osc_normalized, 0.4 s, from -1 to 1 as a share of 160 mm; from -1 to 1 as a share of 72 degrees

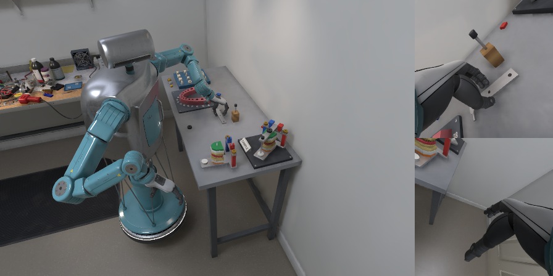R 318 -395 112, -9 0 -100, 100 0 -9, 96, tips 15 -12 123, 21 106 124, 4 106 125. L 437 334 23, 0 0 -100, -90 -44 0, 33, tips 15 -22 124, 23 -70 126, 6 -71 125. Base. Camera 621 -992 963, -15 75 -65, 98 17 -4

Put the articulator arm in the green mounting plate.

[0.000, 0.000, 0.000, 0.000, 0.000, 0.000, -1.00, 0.000, 0.000, 0.000, 0.000, 0.000, 0.000, 0.000, 0.000, 0.000, -0.005, 0.000, -0.048, 0.000, 0.000, 0.000, 0.58, 0.001, -0.032, 0.000, 0.000, 0.036, 0.000, 0.000, 0.041, 0.000, 0.000, 0.000, 0.000]
